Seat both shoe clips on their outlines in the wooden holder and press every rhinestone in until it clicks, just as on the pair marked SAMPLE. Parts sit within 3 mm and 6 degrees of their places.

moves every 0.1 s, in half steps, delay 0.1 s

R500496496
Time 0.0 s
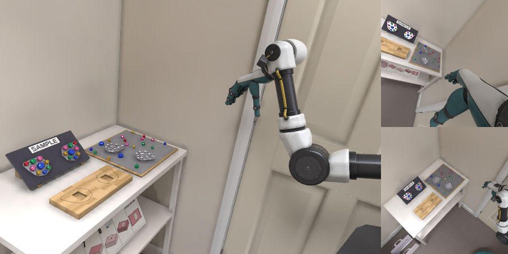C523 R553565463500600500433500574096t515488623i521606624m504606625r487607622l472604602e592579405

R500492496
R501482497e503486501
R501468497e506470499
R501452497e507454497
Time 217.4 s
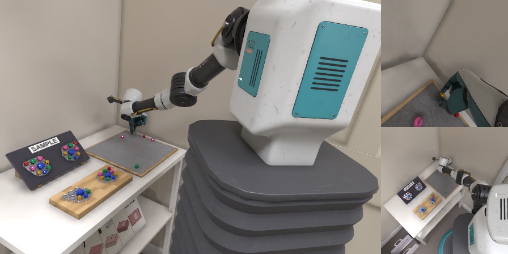C523 R452641556500600500512500599004t515533623i516560624m507543573r490540565l479539559e504561479

Rt501507498i501494498m500500497r500500497
Rt500507498i501493498m500500497r500500497l500500498
Rm500500497l501501498
Rm500500497r500500497l501501498
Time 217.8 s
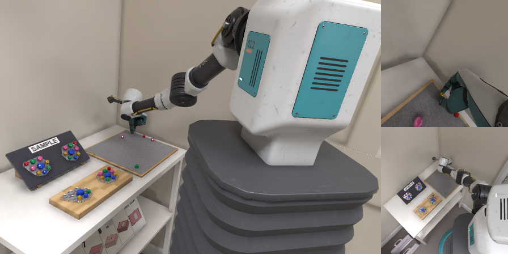C523 R452641556500600500512500599001t516535623i516558624m507544569r490540561l479539556e504561479

Rt501508498m500500497r500501497l500501498
Ri501493498m500500497l500500498
Rm500500497r500501498l500500498
R505494496
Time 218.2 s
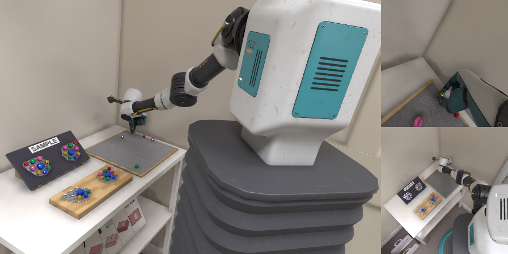C523 R452641556500600500512500599000t515535623i516558624m507544566r490540558l479540553e504561479

Rt501508498i501492497m500501498r500501499l500501499
hold
R502492495
R503484497r499501499
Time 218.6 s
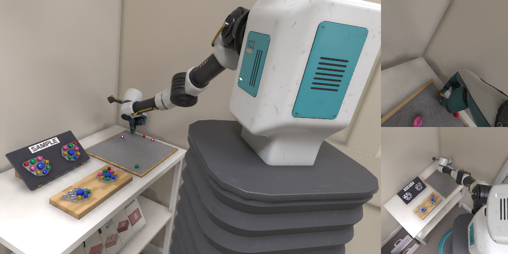C523 R452641556500600500512500599001t515535623i516557624m507545563r490542557l478541551e505561479

R503476497
R501470493
R500468487500498500500
R501464482500494500500
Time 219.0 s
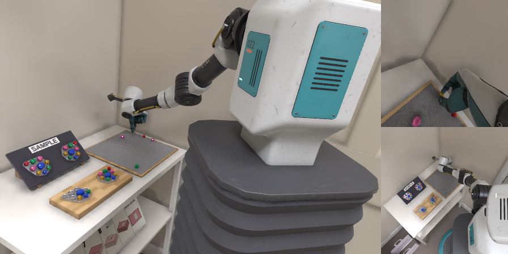C523 R452638556500600500512500599001t515535623i516557624m507545563r490542556l478541551e509561482

R499464474500490500500
R497468464500484500500
R495476450500478500500
R491484423500468500500
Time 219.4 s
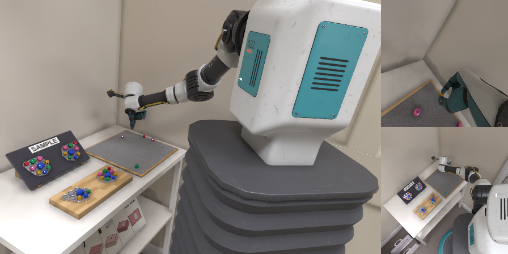C523 R452633552500600500507500600001t515535623i516557624m507545563r490542556l478541551e519557488

R488492396499458498500
R484496373497448499500
R481498361498442501500
R478498356498438501500
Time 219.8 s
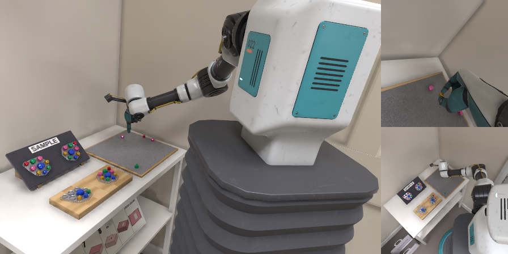C523 R450631533500600501479499598001t515535623i516557624m507545563r490542556l478541551e531553493

R477498354498438501500
R478498356499438498500t502509498r500501500
R478498356500438500500
R479498358498440501500
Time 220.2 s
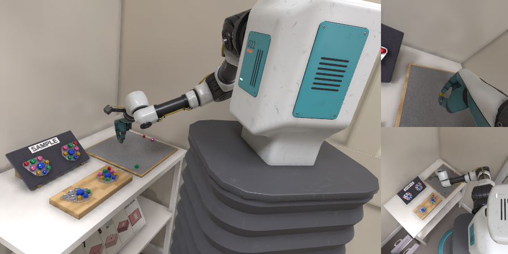C523 R446631508500600500445500583001t515535623i516557624m507545563r490542556l478541551e538557490

R479498358498440501500
R478498356498438501500
R478498356500438500500
R479496358500438500500
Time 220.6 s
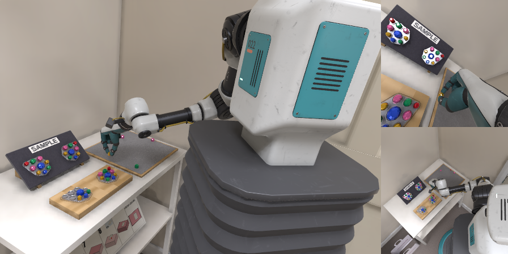C523 R442631476500600500413500549001t516535624i516557624m507545563r490543556l478541551e543570478

R478496360500440500500
R480498369500444500500
R482498383498450501500
R486500407498460501500
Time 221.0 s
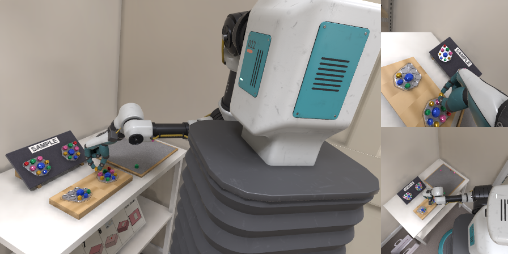C523 R439630449500600501401500510001t516535624i516557624m507545563r490543556l478541551e542582458

R490502430500468500500
R494508454499480498500
R496514473499488498500
R499522487t501510497i501492498
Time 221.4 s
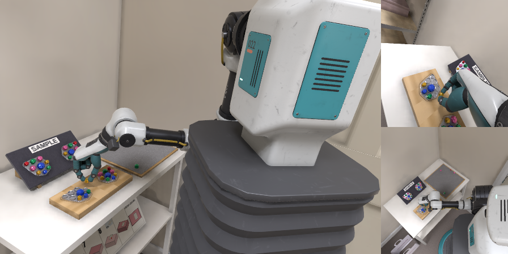C523 R437631434500600500401500488001t516535624i516557624m507545563r490543556l478541551e540586446

R500524496
R502516499
Rt501510497i502490497
hold
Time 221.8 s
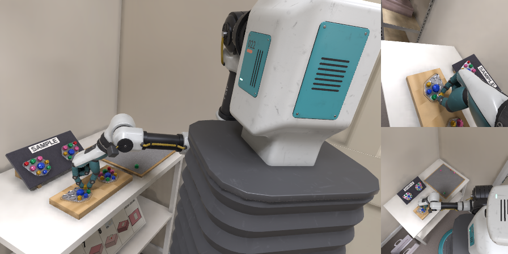C523 R436636433500600500401500485000t516536624i516558625m507545563r490543556l478541551e539587444

hold
hold
R499498498
R497500499
R496500500
